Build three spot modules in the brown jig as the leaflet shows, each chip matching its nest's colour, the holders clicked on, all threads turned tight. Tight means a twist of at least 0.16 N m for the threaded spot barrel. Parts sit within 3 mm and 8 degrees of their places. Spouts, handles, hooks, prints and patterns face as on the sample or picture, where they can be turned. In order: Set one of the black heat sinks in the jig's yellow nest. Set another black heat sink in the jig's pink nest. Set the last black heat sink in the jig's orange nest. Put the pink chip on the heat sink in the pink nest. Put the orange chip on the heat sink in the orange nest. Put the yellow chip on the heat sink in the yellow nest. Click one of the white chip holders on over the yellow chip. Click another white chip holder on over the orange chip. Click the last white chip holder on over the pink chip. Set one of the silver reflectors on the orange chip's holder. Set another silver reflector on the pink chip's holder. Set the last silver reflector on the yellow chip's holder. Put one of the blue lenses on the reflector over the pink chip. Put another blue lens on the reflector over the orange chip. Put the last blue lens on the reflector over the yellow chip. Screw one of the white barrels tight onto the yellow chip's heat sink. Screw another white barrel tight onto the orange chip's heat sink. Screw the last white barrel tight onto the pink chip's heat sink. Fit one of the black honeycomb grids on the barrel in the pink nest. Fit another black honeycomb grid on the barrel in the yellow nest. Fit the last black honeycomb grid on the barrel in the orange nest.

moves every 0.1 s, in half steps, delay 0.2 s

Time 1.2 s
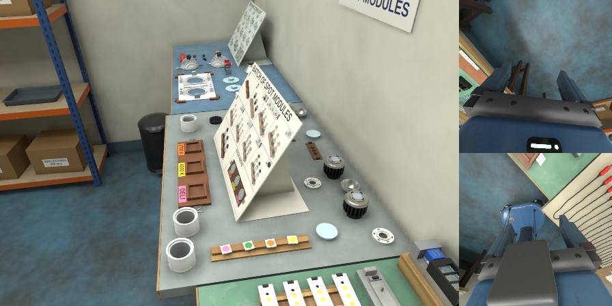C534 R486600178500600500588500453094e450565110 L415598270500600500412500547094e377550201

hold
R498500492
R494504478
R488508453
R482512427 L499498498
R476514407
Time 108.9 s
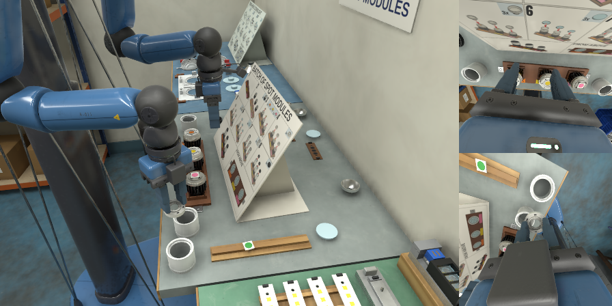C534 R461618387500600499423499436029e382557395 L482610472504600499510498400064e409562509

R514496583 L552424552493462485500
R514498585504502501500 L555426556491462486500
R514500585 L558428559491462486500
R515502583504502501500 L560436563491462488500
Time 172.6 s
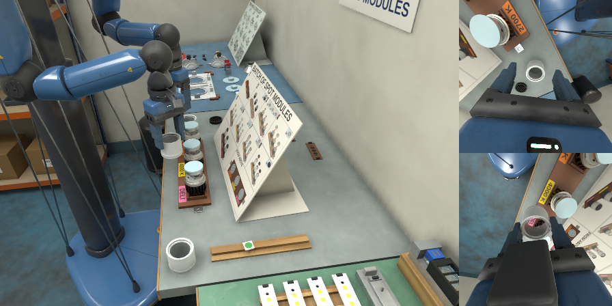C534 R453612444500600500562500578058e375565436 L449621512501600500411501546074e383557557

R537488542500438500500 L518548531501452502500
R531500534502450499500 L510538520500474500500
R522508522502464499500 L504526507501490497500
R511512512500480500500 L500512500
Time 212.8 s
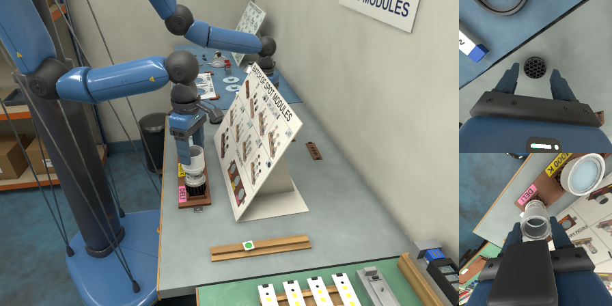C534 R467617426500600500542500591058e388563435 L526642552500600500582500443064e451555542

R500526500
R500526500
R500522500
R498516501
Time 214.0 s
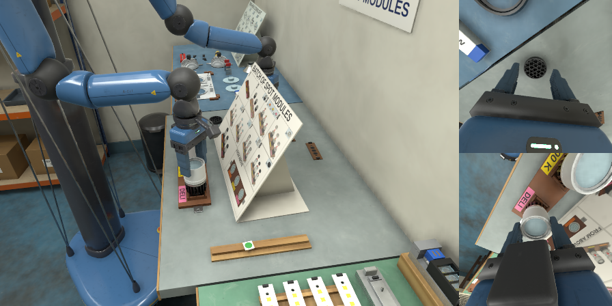C534 R467625426500600500569500572058e388563435 L526642552500600500582500443064e452555542

R500504500500608500500
R500504500500608500500
R500502500500606500500
R500502500500606500500
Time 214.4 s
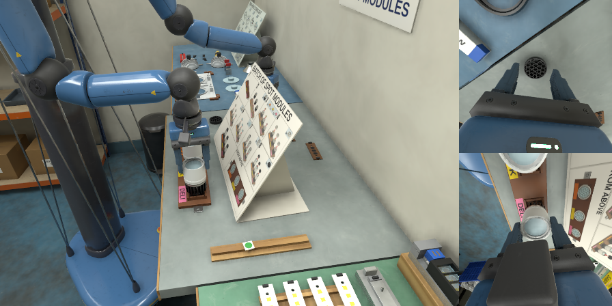C534 R467625426500600500600500499058e388563435 L526642552500600500582500443064e452555542

R500502500500608500500
R500502500500608500500
R500502500500606500500
R500502500500606500500
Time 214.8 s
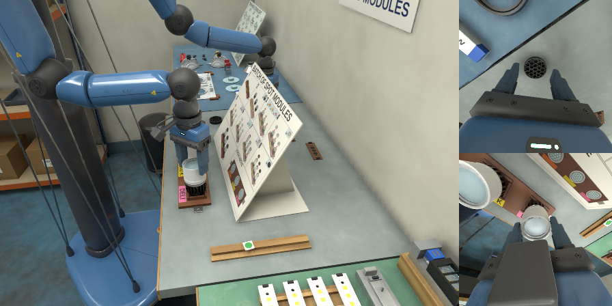C534 R467625426500600500568500427058e388563435 L526642552500600500582500443064e451555542

R500502500500608500500
R500502500499608498500
R502502499499608498500
R501502497500606500500
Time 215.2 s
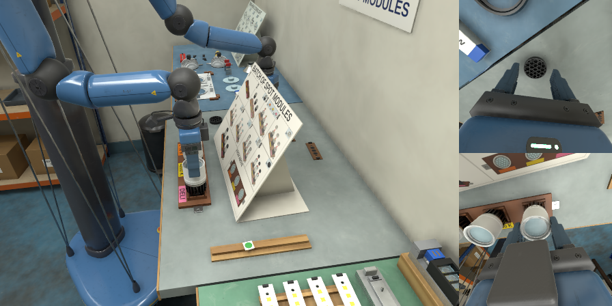C534 R467625426500600500495500400058e388563435 L526642552500600500582500443064e451555542

R501502497500606500500
R500504500500608500500
R500504500500608500500
R499502498500608500500
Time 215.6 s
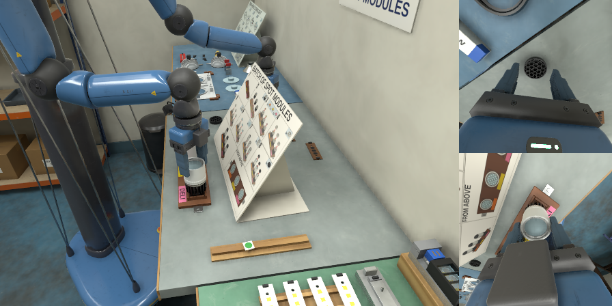C534 R467625426500600500424500435058e388563435 L526642552500600500582500443064e451555542

R499502498500608500500
R500502500500606500500
R500502500498606501500
R499502498500606500500
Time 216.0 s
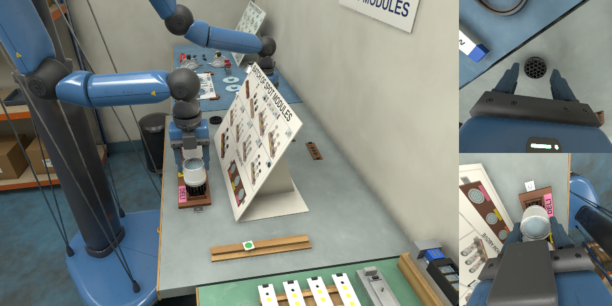C534 R467625426500600500401500511058e388563435 L526642552500600500582500443064e451555542

R499502498500608500500
R499502498500608500500
R500502500498606501500
R500504500498598501510
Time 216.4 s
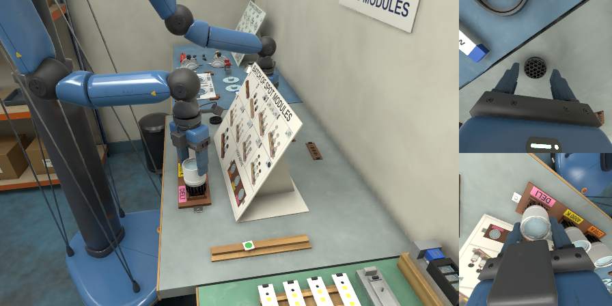C534 R467625426500600500439500580058e388563435 L526642552500600500582500443064e451555542

R499502498500562500508
hold
R499502498500504500500
R500502500500494500500
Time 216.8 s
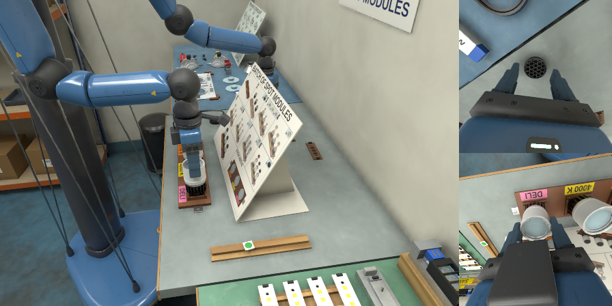C534 R467625426500600500482500598066e388563435 L526642552500600500582500443064e451555542

R500500500500454500500
R500498500500414500500
R498498501500396500500
R498498501500394500500
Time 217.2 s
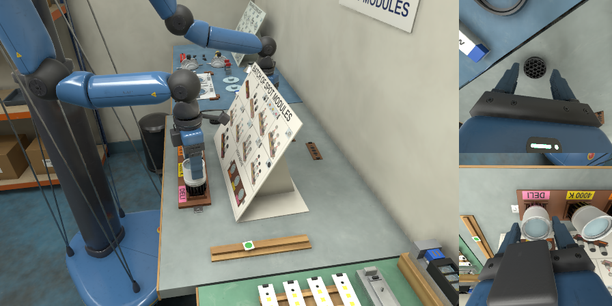C534 R467626426500600500451500587066e388563435 L526642552500600500582500443064e451555542

R500500500500394500500
R500500500500394500500
R500500500500394500500
R500500500500392500500
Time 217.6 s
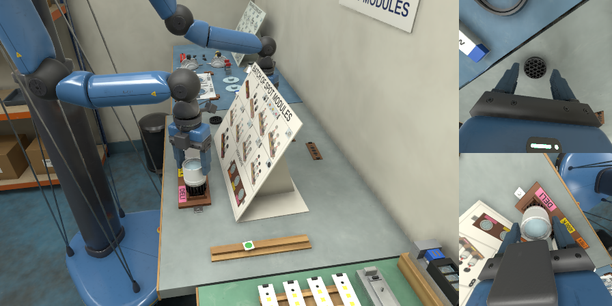C534 R467625426500600500403500524066e388563435 L526642552500600500582500443064e451555542

R500500500500392500500
R500498500500394500500
R500498500500394500500
R500500500500394500500
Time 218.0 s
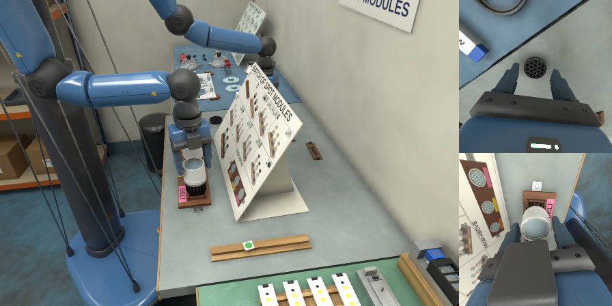C534 R467625426500600500416500445066e388563435 L526642552500600500582500443064e451555542

R500500500501394502500
R498500501501394502500
R500498500500394500500
R500498500500394500500
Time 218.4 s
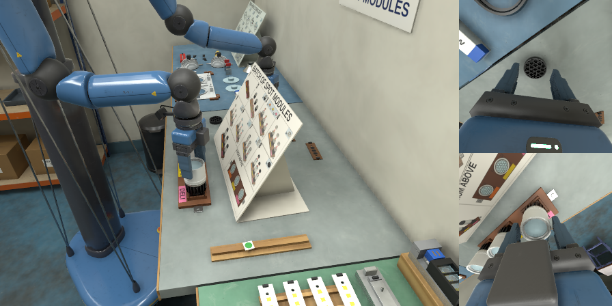C534 R467625426500600500482500402066e388563435 L526642552500600500582500443064e451555542

R500500500500392500500
R498500501500392500500
R497500499500394500500
R500500500500394500500
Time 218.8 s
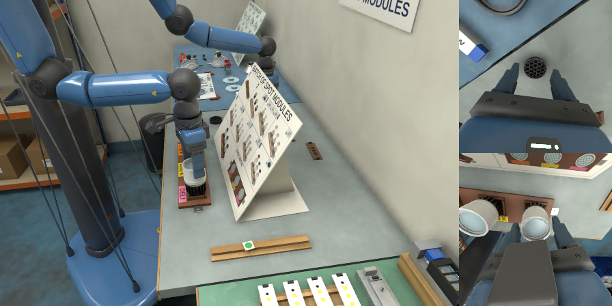C534 R467625426500600500560500420066e388563435 L526642552500600500582500443064e451555542

R500500500500394500500
R500498500500394500500
R500498500500394500500
R500500500500392500500
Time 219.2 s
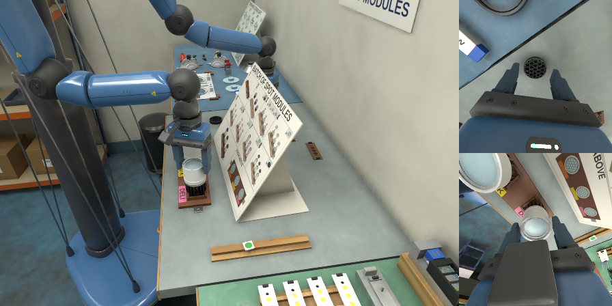C534 R467625426500600500599500488066e388563435 L526642552500600500582500443064e451555542

R500500500500392500500
R500500500500394500500
R500498500500394500500
R500498500500400500500
